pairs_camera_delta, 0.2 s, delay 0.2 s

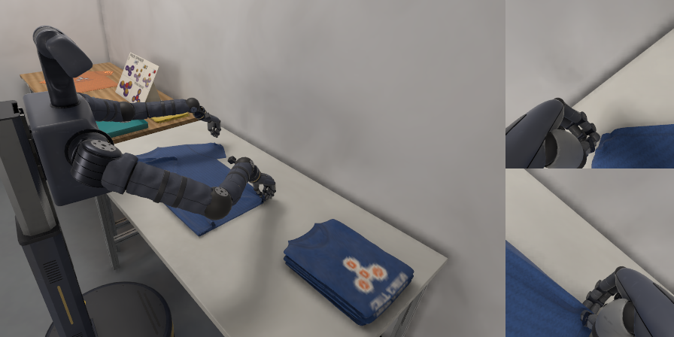R 38 111 1442, 0 83 56, 76 -36 54, 0, tips 16 43 122, 19 59 125, 4 58 125, -12 53 122, -28 55 109. L -201 -173 1802, 0 83 56, -76 37 -54, 0, tips 15 -52 120, 23 -56 125, 4 -52 123, -12 -51 122, -28 -53 110. Base. Camera 876, 5 -85 -52

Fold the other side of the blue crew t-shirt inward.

R: position x=-1 y=-2 z=-1 rotation rx=+0.3 ry=+0.2 rz=-0.3 thumb thumb_x=+4 thumb_y=+24 thumb_z=-13 index index_x=+1 index_y=-18 index_z=-7 middle middle_x=+0 middle_y=-8 middle_z=-3 ring ring_x=+0 ring_y=+0 ring_z=+0 little little_x=+0 little_y=+0 little_z=+0 | L: position x=-2 y=-5 z=-6 rotation rx=+0.2 ry=+0.3 rz=-0.5 thumb thumb_x=+1 thumb_y=-3 thumb_z=+0 index index_x=-2 index_y=+9 index_z=-2 middle middle_x=+0 middle_y=+4 middle_z=+0 ring ring_x=+0 ring_y=+0 ring_z=+0 little little_x=+0 little_y=-1 little_z=+0 | base forward=+0 left=+0 turn_left=+0.0
